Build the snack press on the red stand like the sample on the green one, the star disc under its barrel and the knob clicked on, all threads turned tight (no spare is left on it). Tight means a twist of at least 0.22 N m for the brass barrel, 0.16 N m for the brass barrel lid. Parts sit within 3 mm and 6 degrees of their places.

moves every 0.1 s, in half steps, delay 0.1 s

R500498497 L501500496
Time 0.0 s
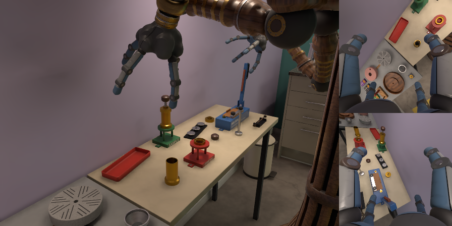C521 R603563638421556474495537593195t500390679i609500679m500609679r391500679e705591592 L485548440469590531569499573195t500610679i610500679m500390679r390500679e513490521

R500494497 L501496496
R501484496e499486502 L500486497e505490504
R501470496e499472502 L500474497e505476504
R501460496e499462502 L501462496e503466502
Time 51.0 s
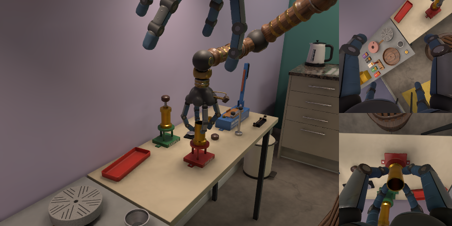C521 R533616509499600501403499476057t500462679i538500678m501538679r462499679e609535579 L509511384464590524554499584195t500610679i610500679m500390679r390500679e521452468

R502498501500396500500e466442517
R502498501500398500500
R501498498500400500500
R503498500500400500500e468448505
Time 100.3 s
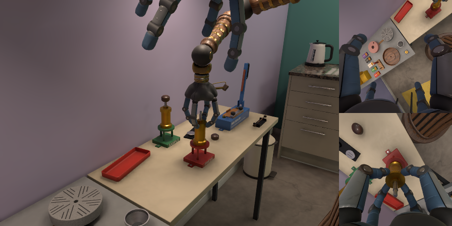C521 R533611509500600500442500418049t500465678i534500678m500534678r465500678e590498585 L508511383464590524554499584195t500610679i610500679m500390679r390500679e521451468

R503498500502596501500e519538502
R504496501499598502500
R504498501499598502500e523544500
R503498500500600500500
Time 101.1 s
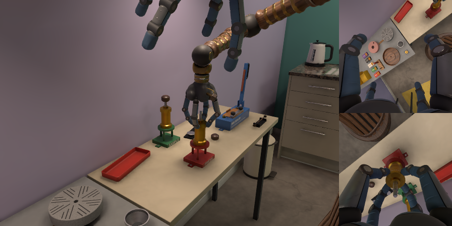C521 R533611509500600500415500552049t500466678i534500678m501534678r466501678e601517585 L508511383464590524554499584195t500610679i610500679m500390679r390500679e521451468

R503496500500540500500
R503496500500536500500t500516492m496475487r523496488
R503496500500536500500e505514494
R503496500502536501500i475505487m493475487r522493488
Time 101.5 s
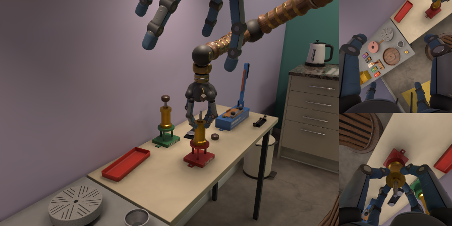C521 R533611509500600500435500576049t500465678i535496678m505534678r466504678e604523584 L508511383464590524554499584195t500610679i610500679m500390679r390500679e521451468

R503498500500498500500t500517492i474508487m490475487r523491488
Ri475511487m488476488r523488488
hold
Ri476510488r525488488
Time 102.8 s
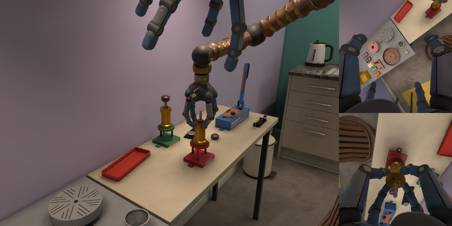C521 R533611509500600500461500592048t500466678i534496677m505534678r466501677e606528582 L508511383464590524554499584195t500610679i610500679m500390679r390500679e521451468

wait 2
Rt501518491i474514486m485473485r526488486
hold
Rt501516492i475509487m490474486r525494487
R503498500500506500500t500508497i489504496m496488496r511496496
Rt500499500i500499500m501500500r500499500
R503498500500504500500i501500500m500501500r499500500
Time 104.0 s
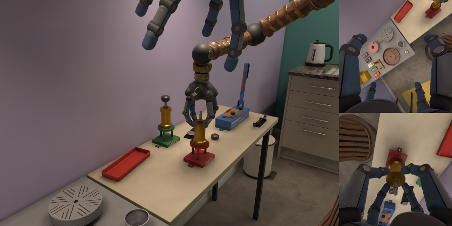C521 R533609509500600500458500591054t500463678i537497678m503537679r463500678e606528582 L508511383464590524554499584195t500610679i610500679m500390679r390500679e521451468

R508412509502502514500i506502500m497505500r495500500e511464532
R517420524502500520500i504502500e535468543
R527446540501500524500m498502500e562482547
R537488560505500529500e592498551
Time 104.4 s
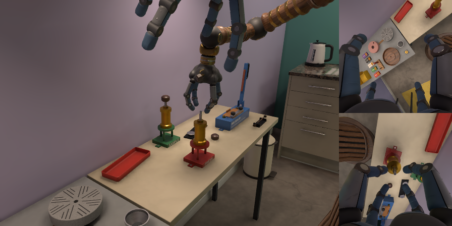C521 R535592513488599501459494591065t500457678i543499678m501542679r458500678e610521589 L508511383464590524554498584195t500610679i610500679m500390679r390500679e521451468

R544526576509500533500i500501501r499500501e621512548
R546554580511500532500e629520537
R546570577512502527500e621520525
R542580572510502513500e590512516
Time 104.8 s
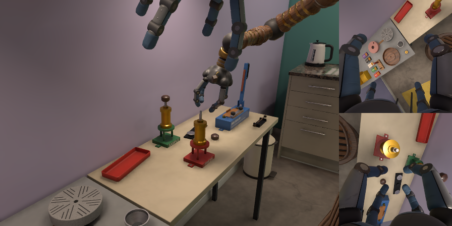C521 R543599529465593507463479590066t500457678i543500679m500543679r457500679e635523599 L509511384464590524554499584195t500610679i610500679m500390679r390500679e521451468

R537582568507500495500e552500511
R533584567501500480500e518488509
R529586567495502468500e489482507
R528584564492502463500e473484504
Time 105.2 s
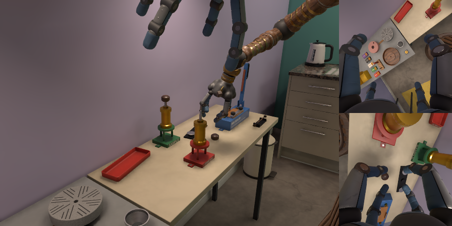C521 R551618545471595510462479590066t500457678i543500679m500543679r457500679e649523602 L509511384464590524554499584195t500610679i610500679m500390679r390500679e521452468

R527584560489500463500e467490499
R524576550488500470500e469502493
R520566539490500477500e475510490
R514552521496500486500e482516488
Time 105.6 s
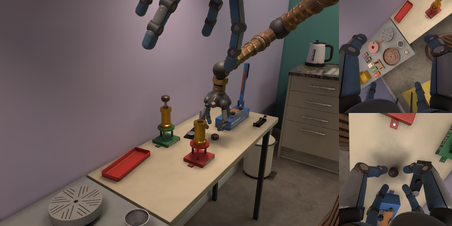C521 R557637558495600502459496591066t500457678i543500679m500543679r457500679e644522602 L508511384464590524554499584195t500610679i610500679m500390679r390500679e521451468

R507536508499500494500e486514489
R503518502
R501504498500500500500
hold
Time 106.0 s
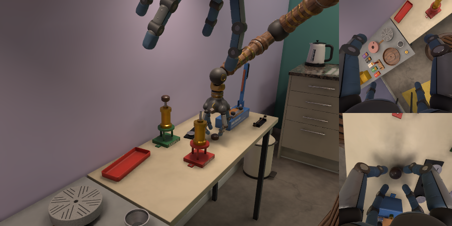C521 R559644560500600500459500591066t500457678i543500679m500543679r457500679e642524600 L509511384464590524554499584195t500610679i610500679m500390679r390500679e521451468

hold
R501498498
hold
hold
R500498497
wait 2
R501512496
R502526494
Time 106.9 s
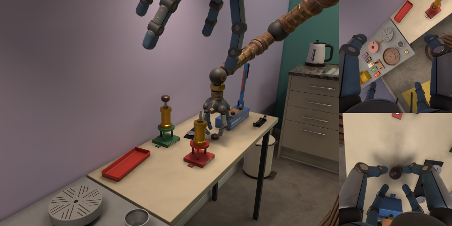C521 R558644560500600500459500591066t500457678i543500679m500543679r457500679e642524600 L509511384464590524554499584195t500610679i610500679m500390679r390500679e521451468

R502532497
R501528498
R502522497
R501514498
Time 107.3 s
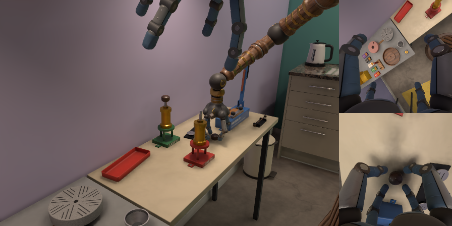C521 R559651559500600500459500591066t500457678i543500679m500543679r457500679e641528598 L509511384464590524554499584195t500610679i610500679m500390679r390500679e521451468

hold
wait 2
Rt500504501i494500500m500495501r506500500
Rt500510501i488500500m500489501r512500500
Rt500511500i487500500m500488500r513500500
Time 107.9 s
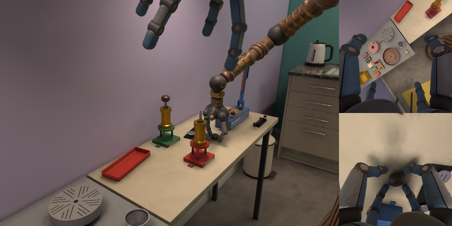C521 R559652559500600500459500591065t500458679i542500679m500542679r458500679e641529597 L509511384464590524554499584195t500610679i610500679m500390679r390500679e521451468

Rt500513499i488500499m500487499r513500499
Rt500508497i489500495m500488495r511500495
Rt500501500i497500500m500498500r502500500
Rt500504498i492500497m500492497r508500497
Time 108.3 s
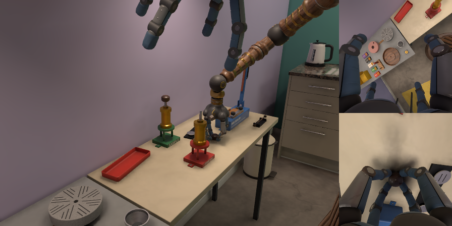C521 R559652559500600500459500591038t500472678i528500679m500529679r471500679e641529597 L509511384464590524554499584195t500610679i610500679m500390679r390500679e521451468

Rt500514494i480500491m500481491r520501491
Rt500523488i467500480m500468481r533501480
Rt500524487i465500478m500466479r535501479
Rt500521488i468500480m500468481r532500481
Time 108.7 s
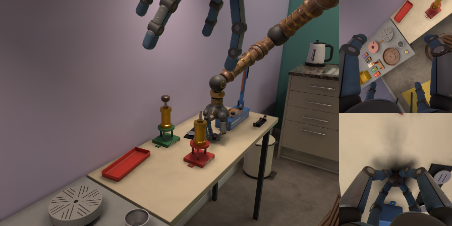C521 R559652559500600500459500591034t500473678i527500678m500528678r473500678e641529597 L509511384464590524554499584195t500610679i610500679m500390679r390500679e521451468

Rt500519489i470499482m500470482r530500482
R501484498t500518490i471499483m500471483r529500483e493490505
R500462497i472499483m501472484r528501484e496478512
R496436489e496470517
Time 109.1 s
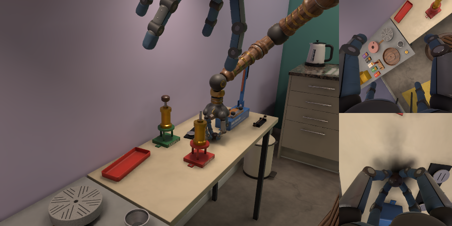C521 R559650559500600500459500591034t500474678i527500678m500527678r473500678e641529597 L509511384464590524554499584195t500610679i610500679m500390679r390500679e521451468

R490410477t500517490i472499484e491462518
R482394462t500517491m500473485r527500485e479458517
R476392447e464462510
R470396435e452468503
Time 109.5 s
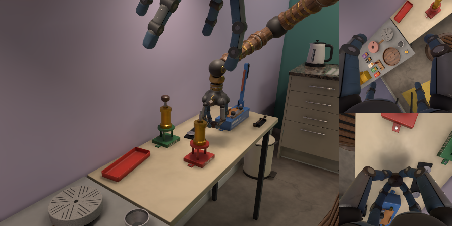C521 R555630553499600500459499591034t500474678i527500678m500527678r473500678e640520602 L509511384464590524554499584195t500610679i610500679m500390679r390500679e521451468

R467400430e441470497
R463404424e433474490
R461408420e427476485
R461412418e421476478
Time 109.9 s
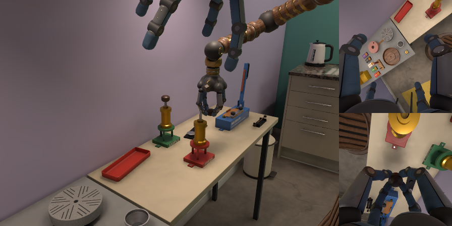C521 R548608538500600500459499591034t500474678i527500678m500527678r473500678e629513602 L509511384464590524554499584195t500610679i610500679m500390679r390500679e521452468

R459416413e418480471
R459422413e416482464
R461434415498498499500e419482461
R465458426e429488461
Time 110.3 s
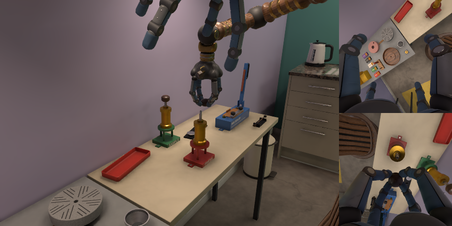C521 R538591520500600500458500591034t500474678i527500678m500527678r473500678e612508596 L509511384464590524554499584195t500610679i610500679m500390679r390500679e521451468

R472486442
R483508461
R494520482
R501520496
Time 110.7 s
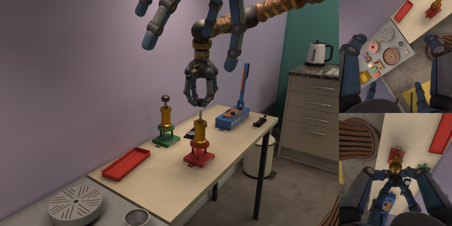C521 R533589509501600500458500591034t500474678i527500678m500527678r473500678e599508589 L508511383464590524554499584195t500610679i610500679m500390679r390500679e521452468

R504510501
hold
hold
hold
